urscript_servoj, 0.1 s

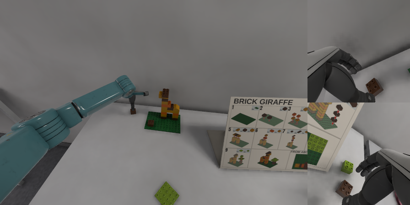R joints 122 109 -126 77 85 -39 0, 324 -729 69, 0 0 -100, 87 -49 0, 62, tips 16 8 125, 21 85 126, 4 85 126. L joints 74 17 -70 64 32 -71 61, 674 143 71, 0 0 -100, -97 -23 0, 61, tips 16 -9 124, 21 -85 126, 4 -85 125. Torso joints 285. Base. Head 2 42. Camera 161 3 547, 74 3 -67, 4 -100 0
servoj([2.1279, 1.9105, -2.1920, 1.3418, 1.4883, -0.6741, -0.0037]) # right
rq_move(90) # right
set_thumb([0.016, 0.008, 0.125]) # right
set_index([0.021, 0.085, 0.126]) # right
set_middle([0.004, 0.085, 0.126]) # right
servoj([1.3001, 0.3015, -1.2169, 1.1245, 0.5624, -1.2449, 1.0674]) # left
rq_move(93) # left
set_thumb([0.016, -0.009, 0.124]) # left
set_index([0.021, -0.085, 0.126]) # left
set_middle([0.004, -0.085, 0.125]) # left
set_torso([0.285])
set_base([0.000, 0.000, 0.0000])
set_head([0.0357, 0.7313])

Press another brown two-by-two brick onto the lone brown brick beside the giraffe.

servoj([2.1252, 1.9126, -2.1907, 1.3470, 1.4828, -0.6719, 0.0024]) # right
set_middle([0.004, -0.086, 0.125]) # left
set_base([0.000, 0.000, 0.0001])
set_head([0.0373, 0.7314])
